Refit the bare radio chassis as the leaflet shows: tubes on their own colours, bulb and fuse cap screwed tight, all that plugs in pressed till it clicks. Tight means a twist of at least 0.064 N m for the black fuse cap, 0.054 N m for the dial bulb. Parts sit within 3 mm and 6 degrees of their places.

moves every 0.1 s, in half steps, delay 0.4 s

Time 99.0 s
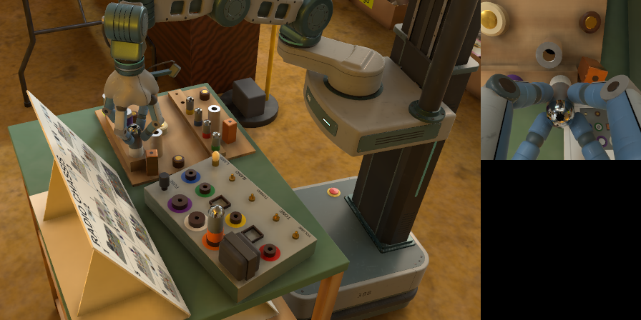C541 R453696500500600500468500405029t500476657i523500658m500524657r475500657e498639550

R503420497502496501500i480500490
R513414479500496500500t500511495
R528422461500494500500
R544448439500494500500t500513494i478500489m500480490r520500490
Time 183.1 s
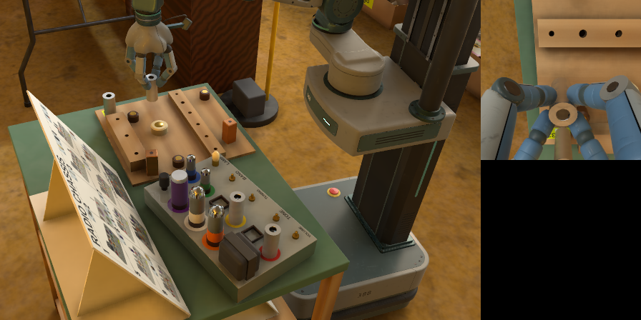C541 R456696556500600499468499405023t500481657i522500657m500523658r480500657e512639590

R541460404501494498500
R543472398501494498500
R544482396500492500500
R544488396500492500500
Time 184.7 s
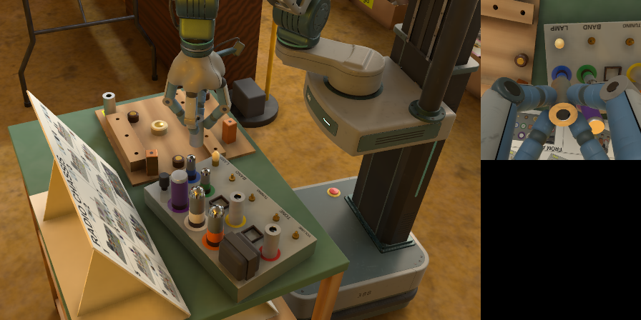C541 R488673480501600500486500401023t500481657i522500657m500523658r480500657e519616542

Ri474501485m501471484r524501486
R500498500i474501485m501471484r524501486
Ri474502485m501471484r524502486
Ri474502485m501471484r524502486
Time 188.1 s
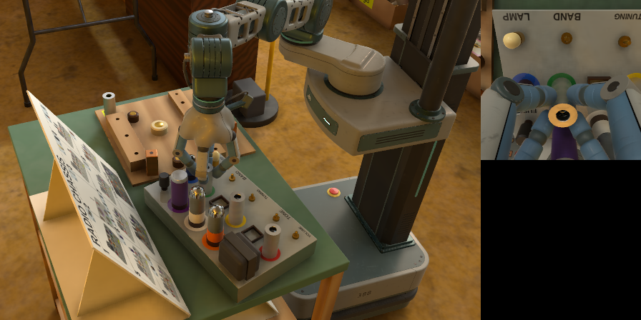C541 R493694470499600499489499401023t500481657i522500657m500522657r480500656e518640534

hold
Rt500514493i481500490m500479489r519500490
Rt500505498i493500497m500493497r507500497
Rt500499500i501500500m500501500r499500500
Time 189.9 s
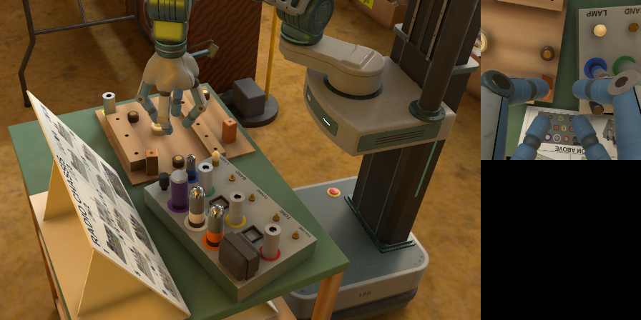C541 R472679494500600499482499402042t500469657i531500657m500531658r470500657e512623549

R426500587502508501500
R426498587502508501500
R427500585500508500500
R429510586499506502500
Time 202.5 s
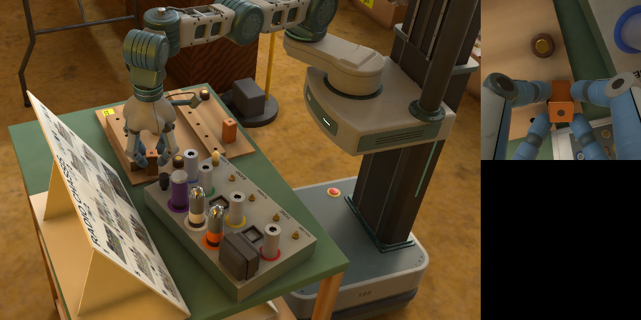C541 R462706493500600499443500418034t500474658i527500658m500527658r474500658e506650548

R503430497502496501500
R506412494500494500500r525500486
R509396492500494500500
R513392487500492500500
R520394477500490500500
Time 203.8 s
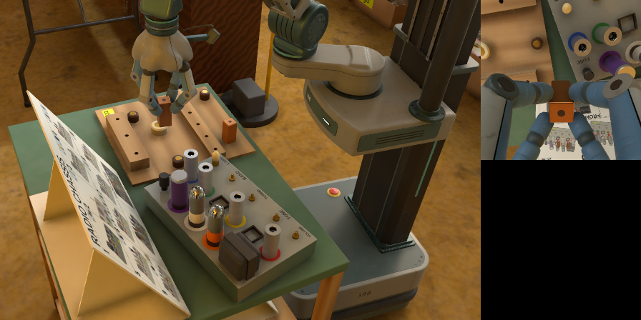C541 R473662483500600500455500411030t500475657i525500657m500525657r476500657e517607539

R579502421500486500500
R579506421500486500500
R579514423500488500500
R573534428500488500500
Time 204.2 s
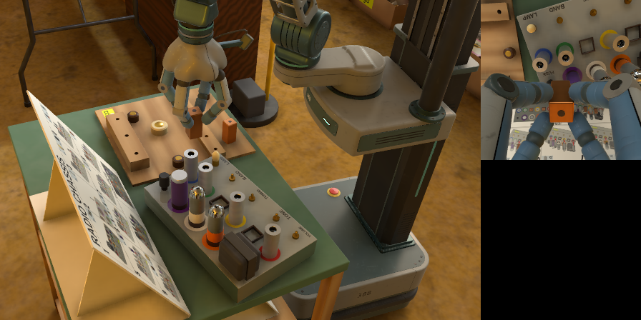C541 R489658467499600500464500407030t500475657i525500657m500525657r476500657e525604529

R564554437500488500500
R548578451498488499500
R532596467498488499500
R516602484499490497500
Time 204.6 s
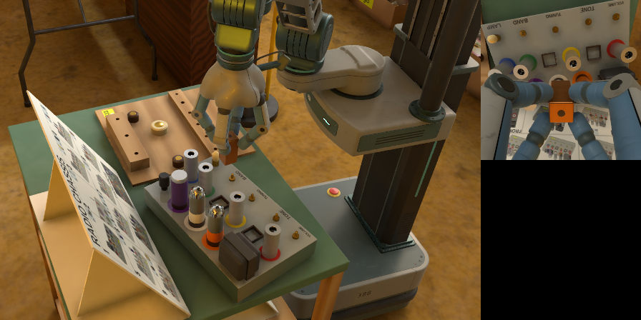C541 R506660450499600501474500404030t500475657i525500657m500525657r476500657e531607516

R506596496499492497500
R499578502498492499500
R499556504498492499500
R499530502
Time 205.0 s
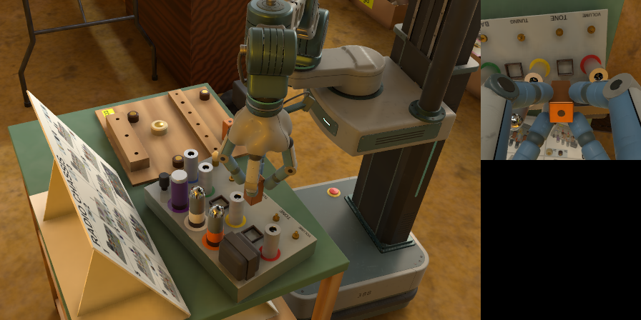C541 R516675439499600501482501402030t500475657i525500657m500525657r476500657e531621508

hold
hold
hold
R500500500
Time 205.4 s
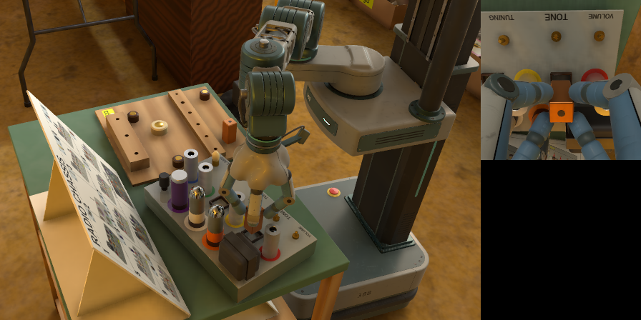C541 R517691439499600500488500401030t500475657i525500657m500525657r476500657e529636508

R500504500
R500506500
R500508500
R500512500
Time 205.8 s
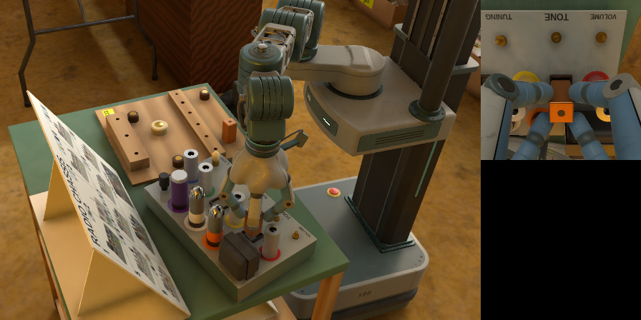C541 R517693439500600500489500401030t500475657i525500657m500525657r476500657e528637508

R500514500
R500516500
R500516500
R500520500
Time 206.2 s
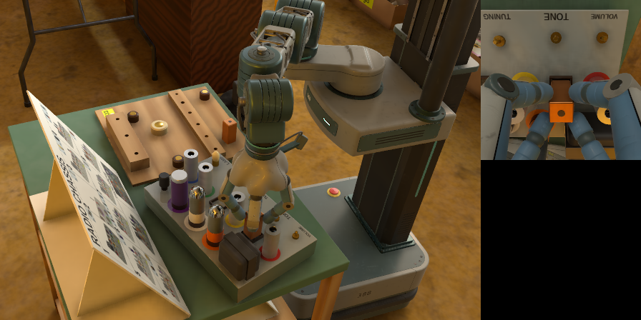C541 R517694439500600500489500401030t500475657i525500657m500525657r476500657e528638508

R500524500
R498524499
R498524499
hold
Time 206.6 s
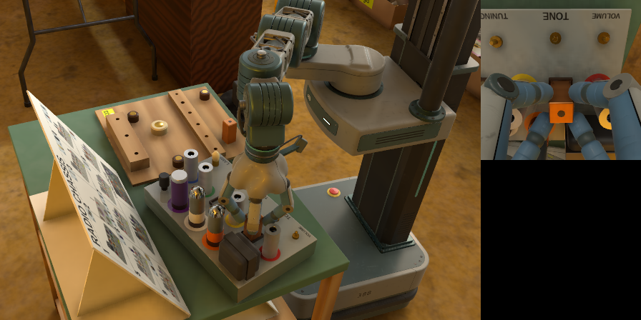C541 R517696439499600499489499401030t500475657i525500657m500525657r476500657e528640508

hold
R498516499
R500508500
R500500500
R500494500
R500492500
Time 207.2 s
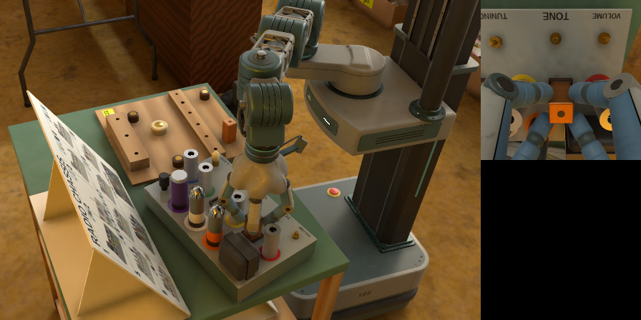C541 R517696439499600499489499401030t500475656i525500656m500524657r476500656e528641509

hold
hold
Rt500513494i481500490m500480490r519500490
Rt500504498i493500497m500493497r507500497
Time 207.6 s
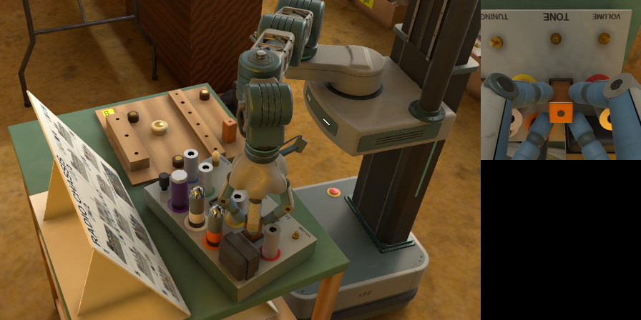C541 R517696439500600500489500401030t500475656i525500657m500525657r476500657e528640509

Rt500499500i501500500m500501500r499500500
R500490500t500497500i503500500m500503500r497500500
R500474500t500497500i503500500m500503500r497500500
R499454502
R498432512m500503500r498500500
R496416530t500499500i501500500r498500500
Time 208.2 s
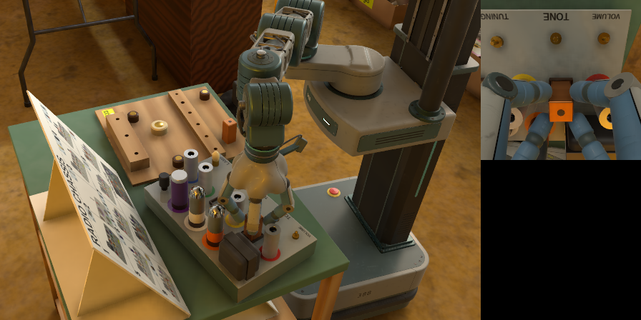C541 R517695439500600500489500401034t500473657i527500657m500526657r474500657e528639509

R492422561500502500500t500498500i502500500m500502500r498500500
R489442587r498500500
R485466607m500501500
R485484613501502498500
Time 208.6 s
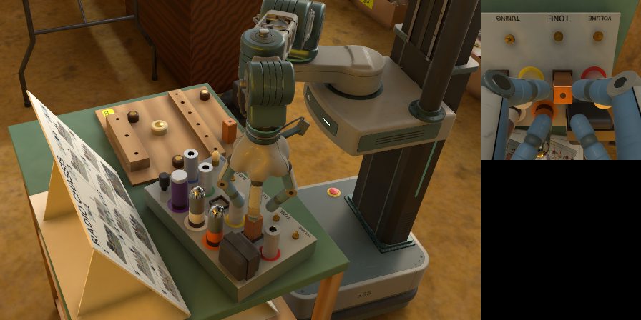C541 R517684440500600500489500401040t500471657i529500657m500529657r471500657e529630509

R484496615
R484500617503502499500
R486502618
R486504618
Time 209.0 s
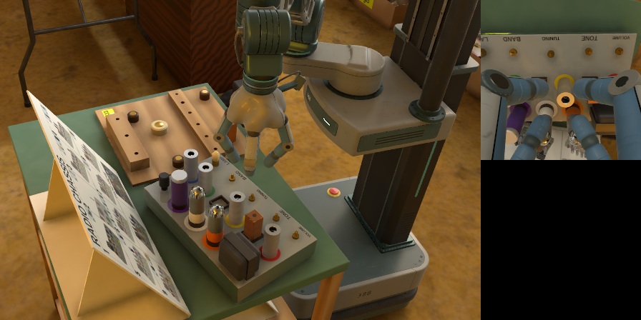C541 R514673459499600499488499401043t500469657i531500657m500531657r469500657e529618525

R486504616501502498500
R486504616
R486512616
R485524613503502499500
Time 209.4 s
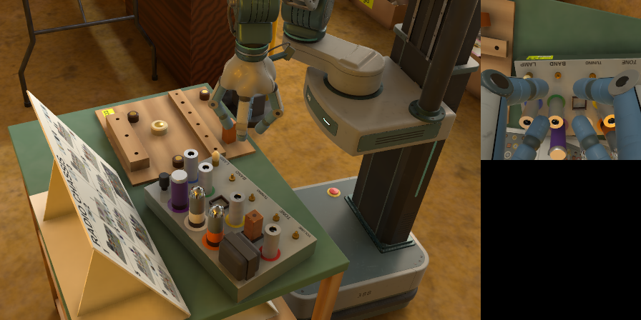C541 R511672483499600499486499401043t500469657i531500657m500531657r469500657e531617547

R486546603
R488568587
R491586563e503576516
R495592540
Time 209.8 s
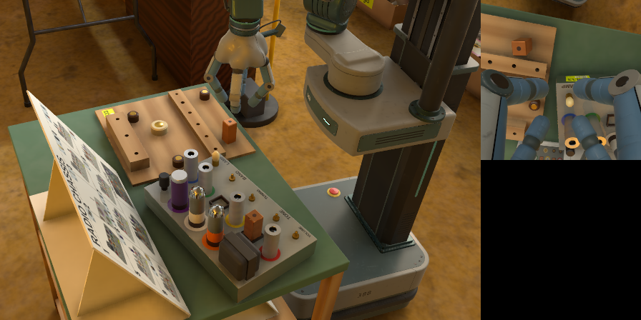C541 R508673507499600499485499401043t500469657i531500657m500531657r469500657e538618565

R497580522
R501558509
R499532502501502498500
hold
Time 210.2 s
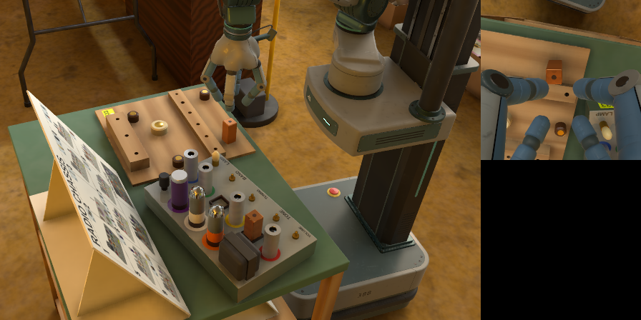C541 R506688523499600499485499401043t500469657i531500657m500531657r469500657e543630573

hold
hold
R500514500t500498500i502500500m500502500r498500500
R500528500500498500500
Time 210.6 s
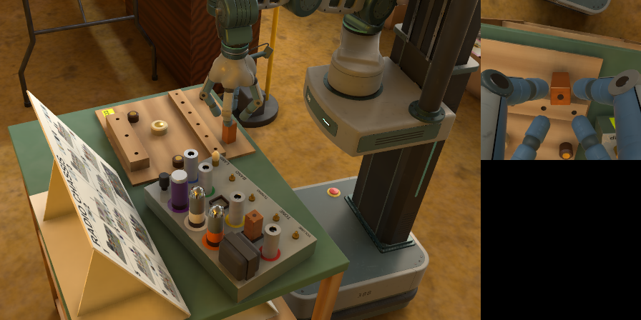C541 R505698525500600500484500401043t500469657i531500657m500531657r469500657e542642573

R500532500m500502500
R500528500
R500522500
R498516499
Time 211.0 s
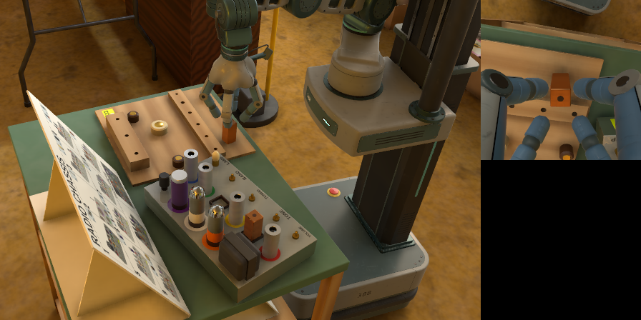C541 R505700525500600500484500401045t500468657i532500657m500532657r468500657e542643573

R498508499
hold
hold
hold
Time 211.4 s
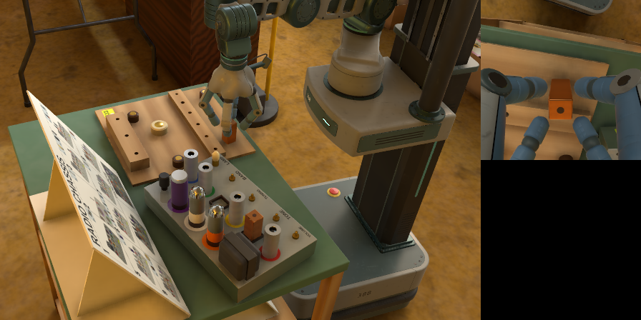C541 R505705525500600500485500401048t500467657i533500657m500533657r467500657e541649572

hold
R500500500502502501500t500504500i496500500m500495500r504500500
hold
R502500501i496500500m500495500r504500500
Rt500504500i496500500m500495500r504500500
Ri496500500m500495500r504500500
Rt500504500i496500500m500495500r504500500
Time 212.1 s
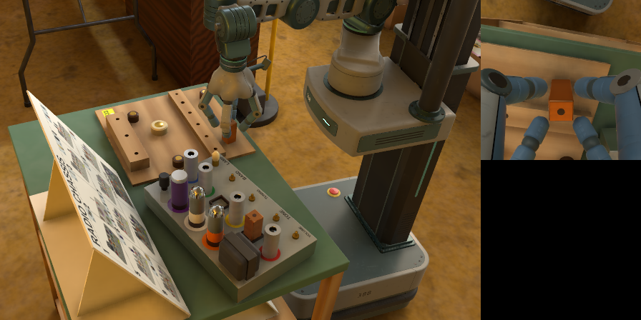C541 R505706525500600500484500401046t500468657i532500657m500533657r468500657e540650572

Rt500499500i501500500m500501500r504500500
R500496500t500502499i496500498m500495498r504500498
R502478501t500509496i485500494m500484493r514500494
R502454501t500513494i480500491m500479490r518500491
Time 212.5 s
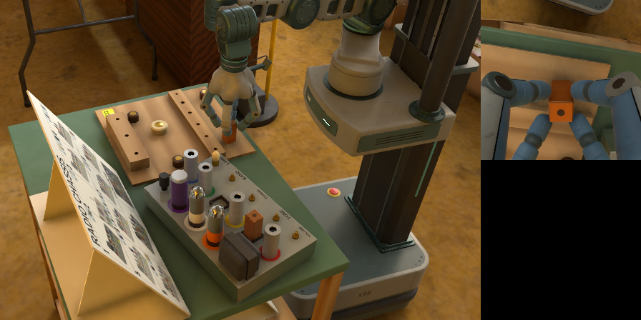C541 R505706525500600501484500401035t500473657i527500657m500526658r473500657e540650572

R502426501t500512495m500481491
R500406500e508404513
R501394498500498500500i480500491m500480490r517500492e511394517
R501390492t500511496i482500492m500481491r516500493e499390516
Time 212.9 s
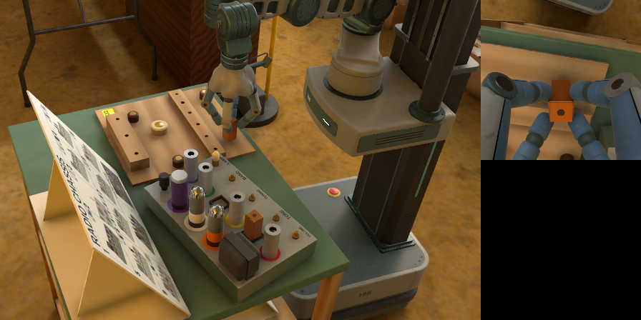C541 R506703525500600501484500401032t500474656i526500657m500525657r475500657e541648572

R497402465
R495424435
R493458407500498500500
R495484391t500512495i480500491m500480491r518500492
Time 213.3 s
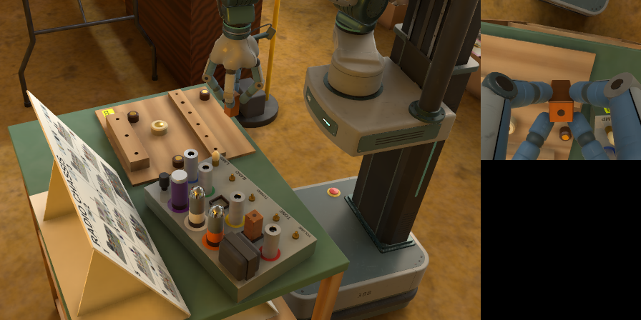C541 R506683525500600500485500401031t500474656i526500657m500524657r476500656e542630574

R494498382t500513494i478500489m501478489r520500490
R494500382499498502500t500515493i475500487m501475487r523500488
R494502382499496502500t500516492i474500486m501474486r524500487
R494500382t500516493m501474486
